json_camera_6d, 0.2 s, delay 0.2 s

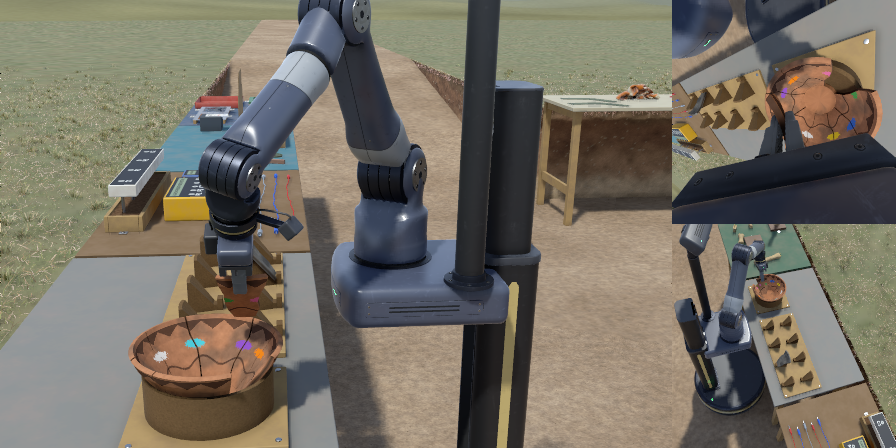R -148 90 1143, -3 73 68, 6 68 -73, 8. Base. Camera 623, 0 -96 -29
{"arm": {"position": [-0.148, 0.090, 1.143], "rotation": [0.998, -0.018, 0.066, 0.060, 0.683, -0.728], "gripper": 0.008}, "base": [0.000, 0.000, 0.000]}

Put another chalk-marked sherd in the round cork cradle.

{"arm": {"position": [-0.135, 0.126, 1.095], "rotation": [0.891, -0.126, 0.436, 0.405, 0.655, -0.638], "gripper": 0.000}, "base": [0.000, 0.000, 0.000]}
